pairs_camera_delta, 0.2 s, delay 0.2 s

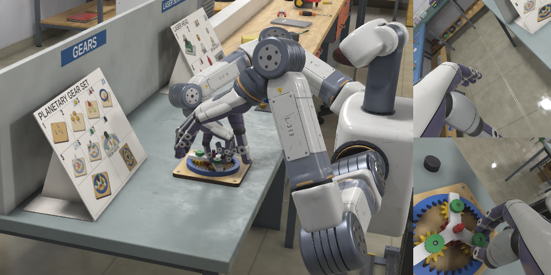R 30 60 1957, -6 93 37, 97 -3 22, 18, tips 14 30 124, 24 63 125, 6 63 126, -10 40 65, -21 39 58. L 15 29 1256, -5 93 37, 96 14 -24, 96, tips 15 12 123, 21 -106 124, 4 -106 125, -13 -107 122, -28 -104 102. Camera 828, 5 -93 -37

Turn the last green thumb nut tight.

R: position x=+1 y=+0 z=+0 rotation rx=-2.6 ry=+49.0 rz=+19.3 grip=-16 thumb thumb_x=+2 thumb_y=+18 thumb_z=-5 index index_x=-2 index_y=-8 index_z=-3 middle middle_x=-1 middle_y=-11 middle_z=-4 ring ring_x=+0 ring_y=+0 ring_z=-4 little little_x=+1 little_y=+1 little_z=-3 | L: position x=+0 y=+0 z=+0
